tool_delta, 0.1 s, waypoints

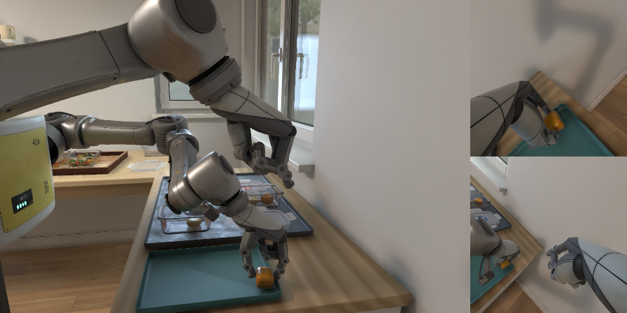R 30 134 394, 0 100 0, 92 0 38, 0, tips 27 85 103, 31 114 134, 5 43 70, -11 40 63. L 62 367 539, 0 100 0, -100 0 3, 20, tips 14 -25 134, 16 -75 136, 7 -47 80, -11 -44 71. Base. Camera 402, 0 22 98, 100 0 0

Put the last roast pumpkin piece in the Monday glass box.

R501500500500499500500t500502499i500505497m500500499r500500500 L500500480500500500485t500495499i501507498m500500496r500500497 B500500500
